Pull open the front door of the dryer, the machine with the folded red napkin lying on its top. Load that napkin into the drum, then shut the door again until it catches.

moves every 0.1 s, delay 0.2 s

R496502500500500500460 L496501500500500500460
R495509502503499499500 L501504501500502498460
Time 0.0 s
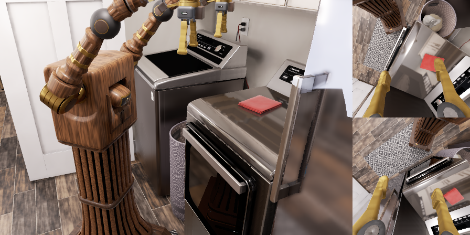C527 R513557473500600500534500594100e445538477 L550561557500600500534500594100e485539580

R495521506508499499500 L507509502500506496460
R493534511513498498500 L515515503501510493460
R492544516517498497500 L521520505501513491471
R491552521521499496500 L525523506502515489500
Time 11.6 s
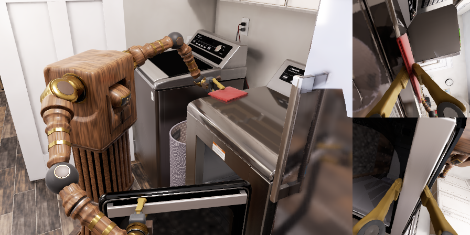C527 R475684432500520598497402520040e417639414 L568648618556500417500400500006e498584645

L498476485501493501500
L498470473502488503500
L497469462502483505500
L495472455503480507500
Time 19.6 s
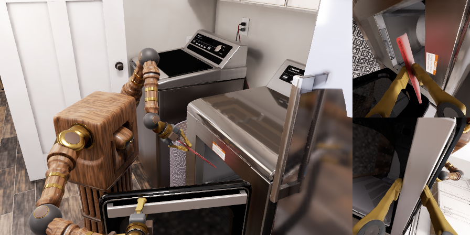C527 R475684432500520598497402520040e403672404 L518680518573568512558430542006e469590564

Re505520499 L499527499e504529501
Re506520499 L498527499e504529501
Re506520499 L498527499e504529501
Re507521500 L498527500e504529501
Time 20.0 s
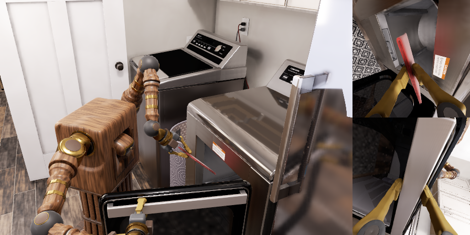C527 R475684432500520598497402520040e403679403 L518689518573568512558430542006e469599564

Re507520500 L498527500e504529501
Re508520500 L499527500e503529501
Re509521500 L499526500e503529502
Re509521500 L499524500e503529503
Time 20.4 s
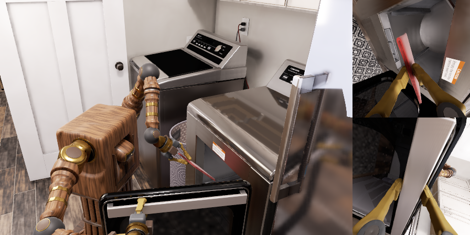C527 R475684432500520598497402520040e404685403 L518698518573568512558430542006e469607564

Re510521500 L498523500e503528504
Re510520500 L498522500e502527503
R498500500e510518501 L498521499e502525502
Re509515501 L499519499e503522501
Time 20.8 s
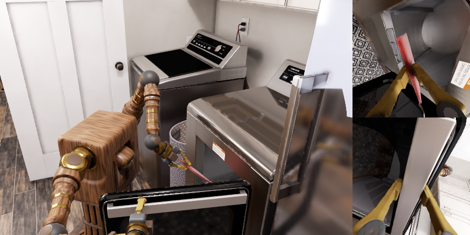C527 R475684432500521598497402521040e406692403 L518706518573568512558430542006e469616565

Re509513501 L499518499e504520501
Re509512501 L499516500e504518501
Re509511501 L498515500e504517501
Re508509501 L498514500e503515501
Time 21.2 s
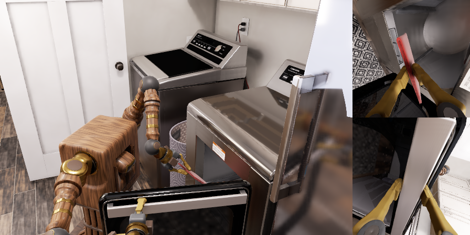C527 R475684432500521598497402521040e407696403 L518712518573568512558430542006e469622565

Re508508501 L498512500e503514500
L499510500e503512500
L499508500e503510500
L499507500e504509500
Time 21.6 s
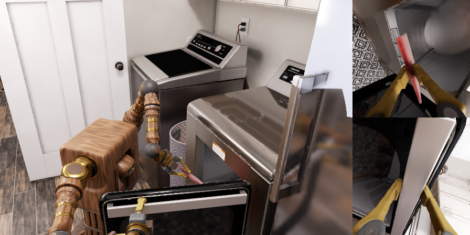C527 R475683432500521598497402521040e408699403 L518716518573568512558430542006e469626565

L499505499e504507500
L499504499
hold
L498501500
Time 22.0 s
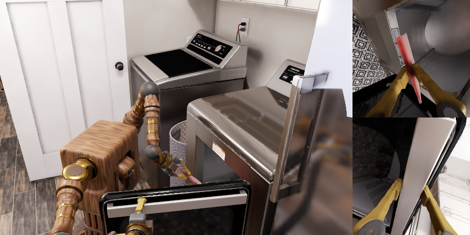C527 R475683432500521598497402521040e409700403 L518717518573568512558430542006e469628565

hold
hold
hold
L511510498499495498500
L524521497498491497500e523522483
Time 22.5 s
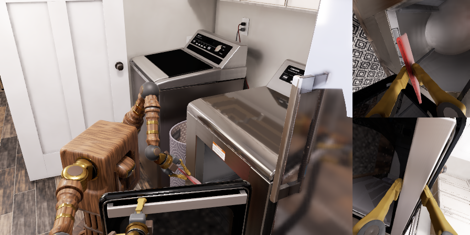C527 R475683432500521598497402521040e409700403 L518718518573568512558430542006e469628565

L538533497497486496500e536535477
L546540499496483495500e542543475
L550544503496481494500e548551478
L552546507497479494500e546555480
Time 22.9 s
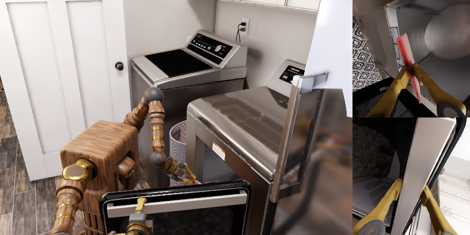C527 R475683432500521598497402521040e409700403 L528726518573566520550430551006e477637559

L552546511498479494500e543558483
L552546514499479494500e543562490
L552546517500480495500e540565493
L552546520501480496500
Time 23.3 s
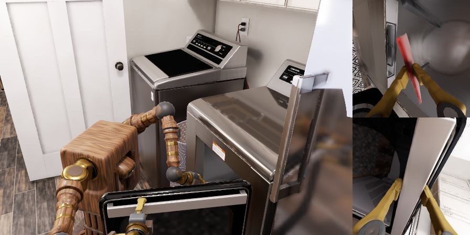C527 R475683432500521598497402521040e409700403 L545740520570562535533429562006e491654553

L551545524501480497500
L550544526501481497500
L548543528502482497500
L545542529502484498500
